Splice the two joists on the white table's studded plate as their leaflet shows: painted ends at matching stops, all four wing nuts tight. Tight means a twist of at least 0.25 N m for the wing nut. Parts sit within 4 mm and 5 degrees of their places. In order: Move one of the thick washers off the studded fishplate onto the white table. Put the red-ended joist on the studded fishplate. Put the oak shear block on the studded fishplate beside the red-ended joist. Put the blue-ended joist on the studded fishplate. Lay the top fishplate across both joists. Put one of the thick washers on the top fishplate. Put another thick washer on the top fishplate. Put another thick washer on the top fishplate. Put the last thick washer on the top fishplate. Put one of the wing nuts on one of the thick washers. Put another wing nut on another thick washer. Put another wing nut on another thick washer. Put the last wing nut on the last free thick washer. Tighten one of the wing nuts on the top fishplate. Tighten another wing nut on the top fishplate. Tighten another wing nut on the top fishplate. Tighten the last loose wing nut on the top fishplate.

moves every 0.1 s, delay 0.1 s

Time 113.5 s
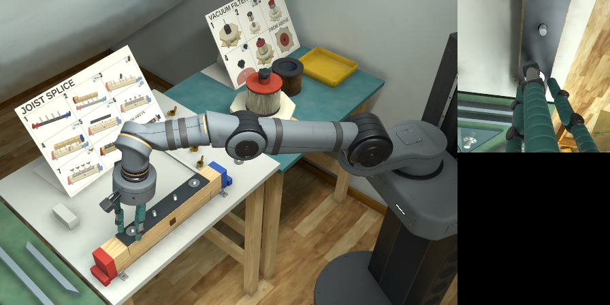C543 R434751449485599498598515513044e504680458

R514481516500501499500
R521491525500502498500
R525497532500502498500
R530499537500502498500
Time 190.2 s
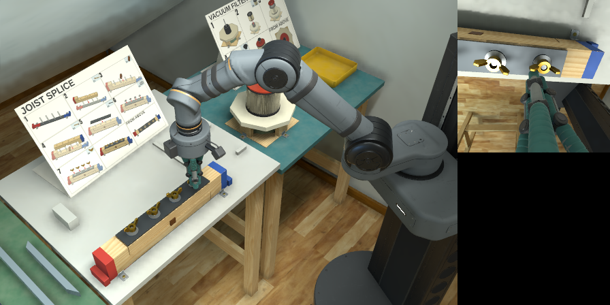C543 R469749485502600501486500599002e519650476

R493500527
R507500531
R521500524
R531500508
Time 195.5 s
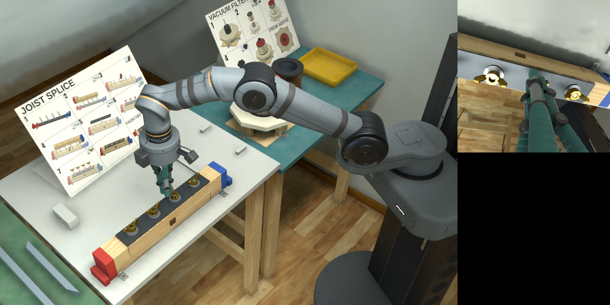C543 R455749481500600499469501595002e512657476

R528500495
R523500481
R510500473
R495501472
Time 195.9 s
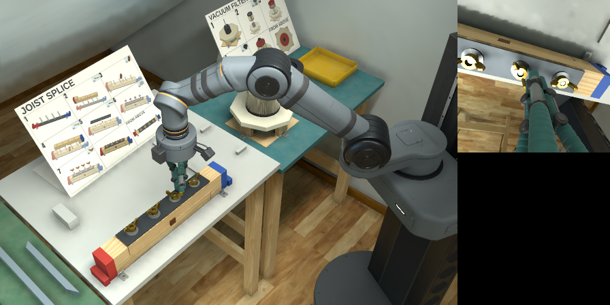C543 R464749478499600500469500595002e518651470

R482501478
R474501490
R473501506
R479501519
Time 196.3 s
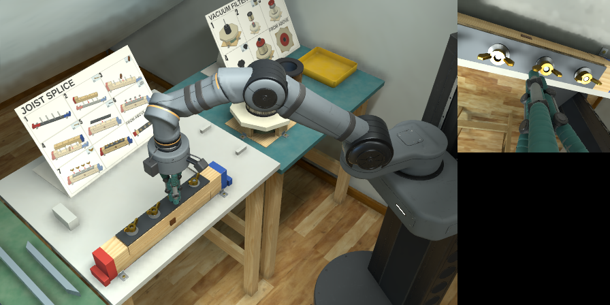C543 R457749471501600501469500595002e511659470

R492500528
R507500529
R519500524
R527500506
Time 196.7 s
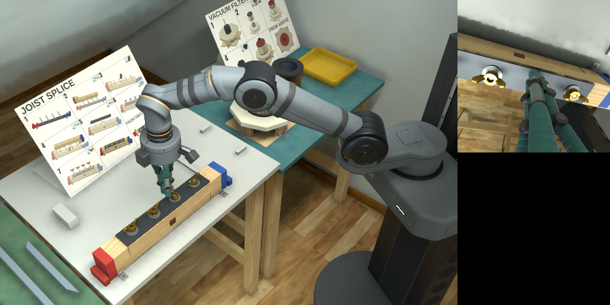C543 R456749481500600499469501595002e513656476

R527500490
R520500476
R508500470
R491501471
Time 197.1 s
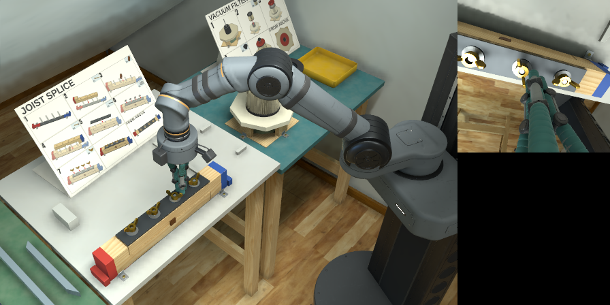C543 R465749477499600500469499595002e518650470

R477501477
R469501495
R469501512
R480500527
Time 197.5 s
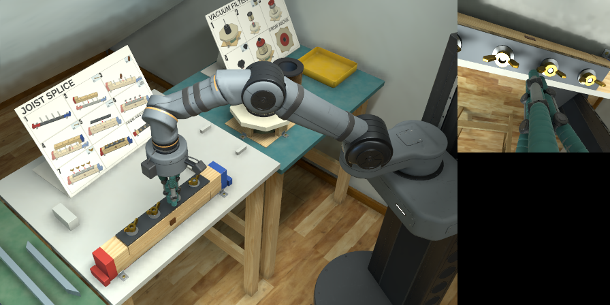C543 R455749471501600501469500595002e510661470

R494500534
R507500530
R516500520
R517500509
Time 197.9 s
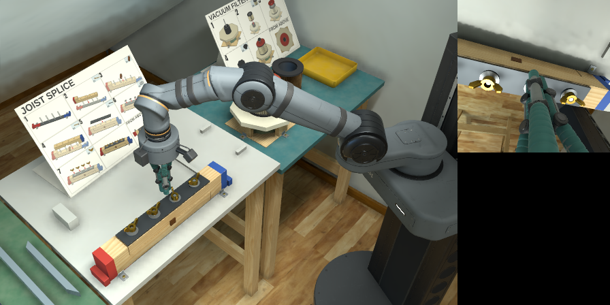C543 R454750482500600500469500595002e512658477

R515500501
R514500496
R515500491
R514500486
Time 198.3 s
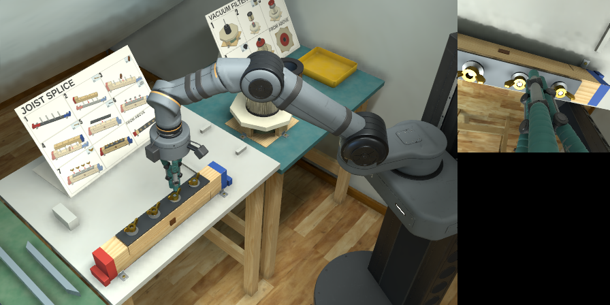C543 R460750483499600500469500595002e516653475

R514500481
R510500481
hold
hold
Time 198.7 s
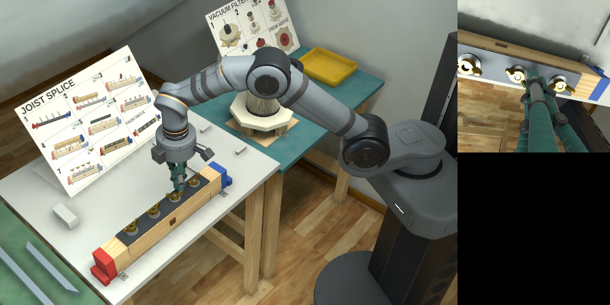C543 R462749482498600502470497595002e517651473

R504501491
R501499499
R499491500
R497484497
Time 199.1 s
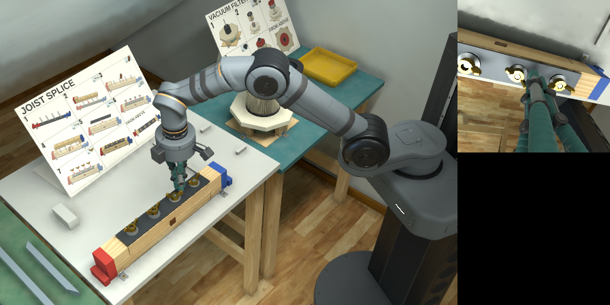C543 R462749482500600501469500595002e516652475

R494485488500502500500
R490491479499505500500
R484498468500507500500
R481501460500508500500
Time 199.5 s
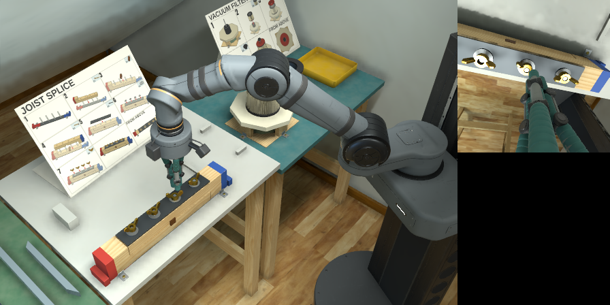C543 R459744476500600500474500597002e514654471

R482501460500508500500
R485501466499507501500
R490508479499504501500
R492514489499502501500
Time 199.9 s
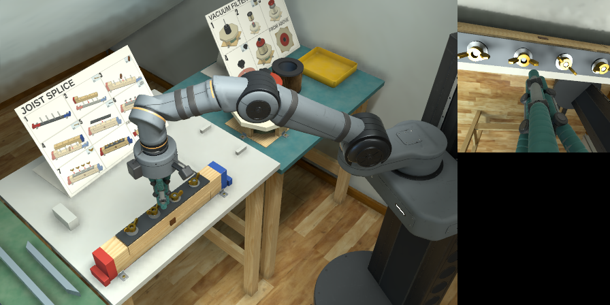C543 R452745460501600500485500599002e510662463

R484510492
R477503493500500503500
R475501504500500505500
R478499516499500506500
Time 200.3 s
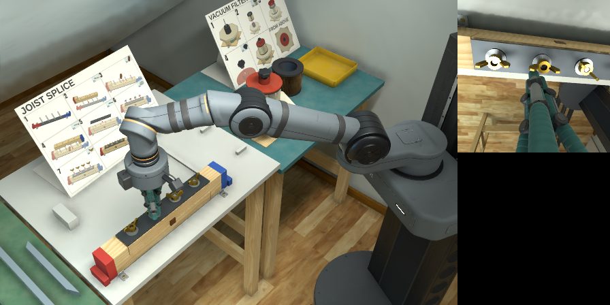C543 R445748457498600500486499599002e505673464

R489499526
R501500531500500500500
R514501527502500496500
R524501512502500495500
